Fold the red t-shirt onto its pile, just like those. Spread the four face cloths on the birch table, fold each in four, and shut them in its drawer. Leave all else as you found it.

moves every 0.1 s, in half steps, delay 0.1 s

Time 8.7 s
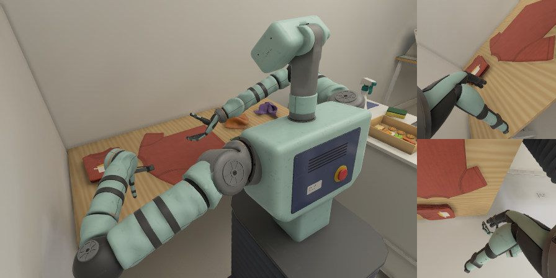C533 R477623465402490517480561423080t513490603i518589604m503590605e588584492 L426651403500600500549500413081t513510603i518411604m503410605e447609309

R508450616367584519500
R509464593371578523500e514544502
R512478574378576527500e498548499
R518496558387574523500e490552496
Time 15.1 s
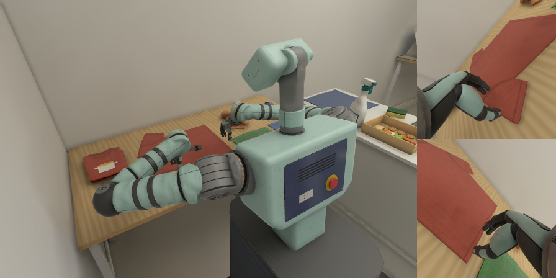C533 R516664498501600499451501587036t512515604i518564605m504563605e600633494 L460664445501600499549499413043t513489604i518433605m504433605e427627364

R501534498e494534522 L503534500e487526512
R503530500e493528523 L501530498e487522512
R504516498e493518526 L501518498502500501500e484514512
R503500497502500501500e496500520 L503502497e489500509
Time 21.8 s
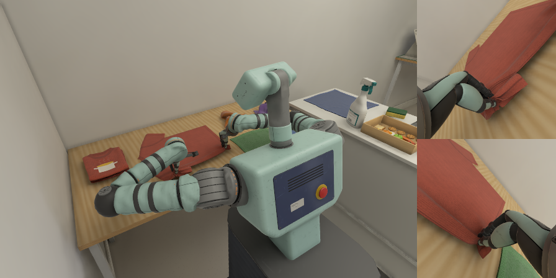C533 R513679503501600498451502587000t511532605i519540605m504543606e597644500 L456674453501600499549498413000t513470605i518459605m504460605e423635371

R499484507491500495500 L488468524493500496500
R498484509493500496500 L485468527493500496500
R498486509493500496500 L485470529493500496500
R498486509493500496500 L484474531493500496500
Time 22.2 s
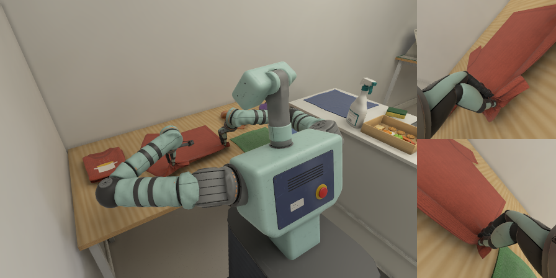C533 R513676504504600492451509587000t511532605i519540605m504543606e596641501 L453668458504600493549492413000t513470605i518459605m504460605e423632377

R496486510493500496500 L483478532493500496500
R495486512493500496500 L483478535491500495500
R495486512493500496500 L481480537491500495500
R495488512493500496500 L480484536493500496500
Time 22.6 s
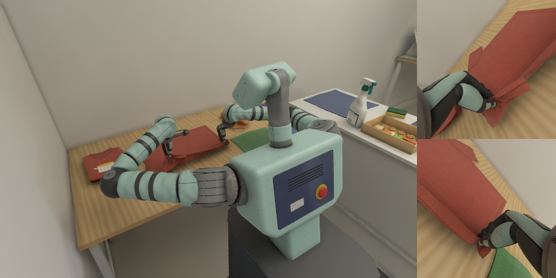C533 R511674507507599486452516586000t511533605i519540605m504543606e594638502 L448663466508599486548484414000t513470605i518459605m504460605e424630384

R495492512493500496500 L481490534494500498500
R494494513495500496500 L483494532494500498500
R494498513495500496500 L484500531494500498500
R495500512494500498500 L485504529495500496500
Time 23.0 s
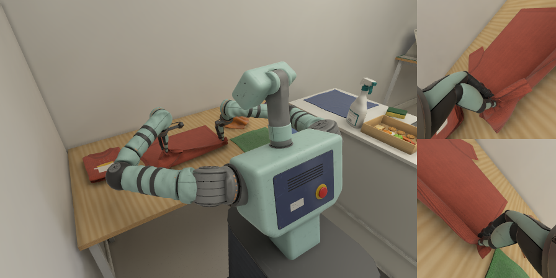C533 R510673510511598481452522585000t511533605i519541605m504543606e591637502 L444662474511597480548477415000t513470605i518459605m504460605e426629392

R495500512494500498500 L488506526497500497500
R495500512 L488510524497500500500
R494502510497500497500 L490510521497500500500
R495502509497500497500 L491510516498500499500
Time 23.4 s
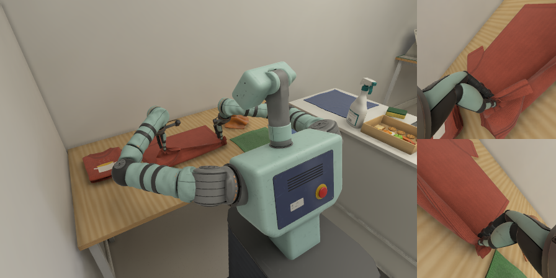C533 R508673513513597477453526584000t511533605i519541605m504543606e589637501 L441664480513596477547474416000t513470605i518459605m504460605e428631398

R499500504 L495506509498500499500
L500500503
R503496500500500500500
hold
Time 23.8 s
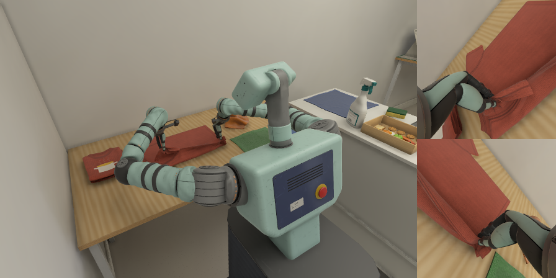C533 R508674514514596476453528584000t511533605i519541605m504543606e587637501 L440666482514596476547472416000t513470605i518459605m504460605e429632401

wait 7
L501496498
hold
R501498498497500500500 L499500504498500499500
R501500498496500499500 L494506513496500499500
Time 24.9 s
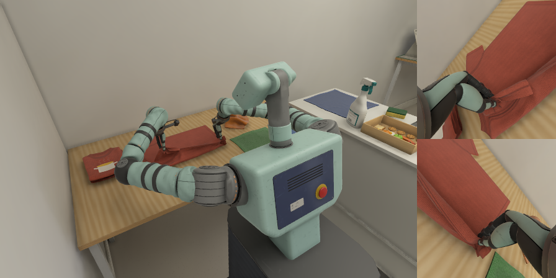C533 R508674514514596476453528584000t511533605i519541605m504543606e587637501 L439666482514596476547472416000t513470605i518459605m504460605e429632401

R500502500495500496500 L490514518494500498500
R500504500494500498500 L489518519494500498500
R498508499494500498500 L489522519494500498500
R498510499494500498500 L490524521495500496500
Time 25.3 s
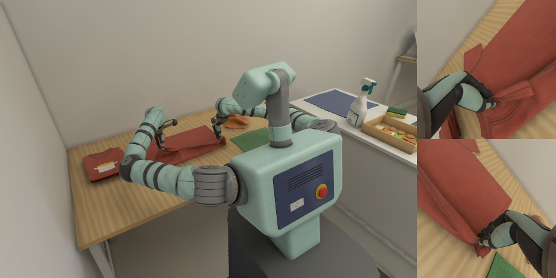C533 R507675514515595472453532583000t511533605i519541605m504543606e586637501 L437669486516595472546468417000t513470605i518459605m504460605e431633405

R499510502494500498500 L491524519497498497500
R500510500497500497500 L491524516497498500500
R500510500497500497500 L494524513497500500500
R500510500 L496520510
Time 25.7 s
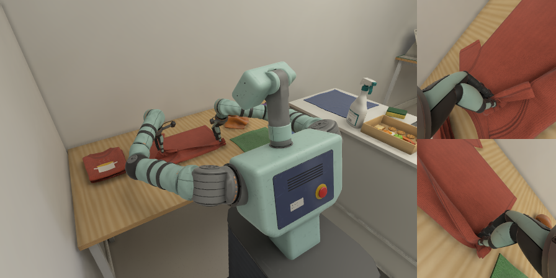C533 R507678514517593468454536581000t511533605i519541605m504543606e584638500 L435675490518593469546464419000t513470605i518459605m504460605e435635411

R501506498498500499500 L499512504500500500500
hold
R501496498
L500496497
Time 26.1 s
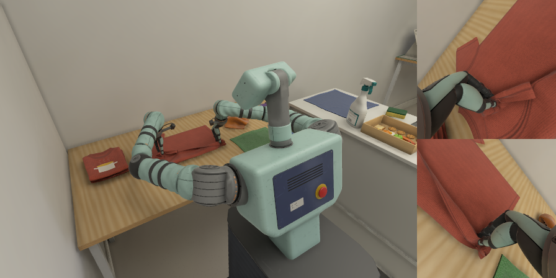C533 R507680514518593467455538581000t511533605i519541605m504543606e583639500 L434679492518593468546463419000t513470605i518459605m504460605e437637412

hold
hold
R502496501t506534482i496480489m500489493 L502496501t504468484i497520489m500508495
R500496503t503516492i499498498m500500497 L500496503t502484493i499504497m500496498
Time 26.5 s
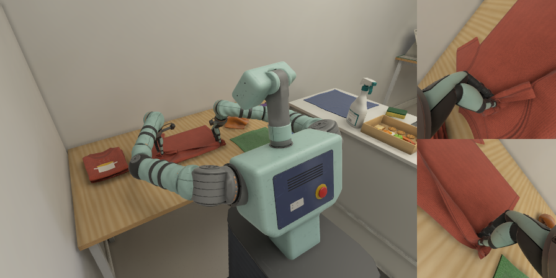C533 R506680515518593467455538581000t511533605i519541605m504543606e583639500 L434679492518593468546463419000t513470605i518459605m504460605e437637412

R499496504t502493499i500514501m499512500 L500496503t500504499i500487500m499486500
R499498504t501485499i499519500m498516500 L500496503t499512500i500481500m499481501
R499498502t502482500i499519499m498516500 L497496503t500516500i500481499m498481501
R499496502i499512499m499509499 L497496503t500512501i500487500m499489501
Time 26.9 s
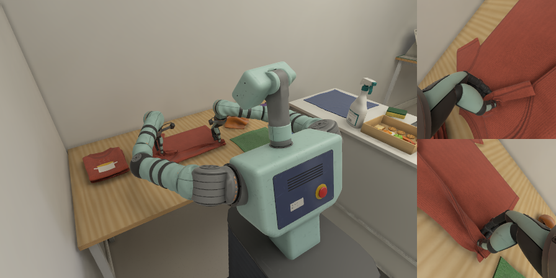C533 R506680516519593467455538581016t512526604i518554606m504555606e583638500 L433679493518593468546463419017t513475604i518446605m504445605e437636414

R499496504t500495500i500504500m500503500 L500496503t500504500i500496500m499497500
R499496504 L500496503
R500496503 L500496503
R500496503i500499500 L499496504
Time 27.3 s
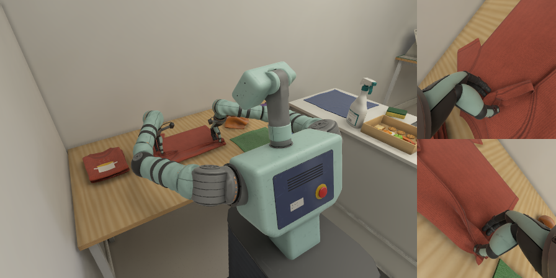C533 R505680517519593467455538581031t513517604i518561605m504561606e582638500 L432679494518593468546463419031t513482604i518439605m503439605e438636415

R497498503 L499496504500500500500
R497498503 L499496502
hold
hold
